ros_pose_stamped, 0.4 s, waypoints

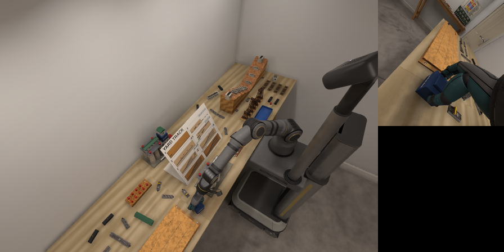R 287 570 41, 0 0 -100, 25 97 0, 47, tips 13 8 105, 18 68 105, 3 67 106. Base. Camera 54 818 1091, 44 -49 -76, -80 -59 -8
pose: {position: {x: 0.2867, y: 0.5697, z: 0.0414}, orientation: {x: -0.124, y: -0.992, z: 0.001, w: 0.000}}
gripper: {position: 0.0466}
thumb: {thumb_x: 0.0129, thumb_y: 0.0083, thumb_z: 0.1047}
index: {index_x: 0.0176, index_y: 0.0676, index_z: 0.1055}
middle: {middle_x: 0.0033, middle_y: 0.0675, middle_z: 0.1055}
base: {forward: 0.0000, left: 0.0000, turn_left: 0.000}

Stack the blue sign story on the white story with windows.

pose: {position: {x: 0.2865, y: 0.5697, z: 0.0744}, orientation: {x: -0.124, y: -0.992, z: 0.001, w: 0.000}}
gripper: {position: 0.0309}
thumb: {thumb_x: 0.0137, thumb_y: 0.0202, thumb_z: 0.1037}
index: {index_x: 0.0177, index_y: 0.0605, index_z: 0.1042}
middle: {middle_x: 0.0033, middle_y: 0.0615, middle_z: 0.1041}
base: {forward: 0.0000, left: 0.0001, turn_left: 0.000}
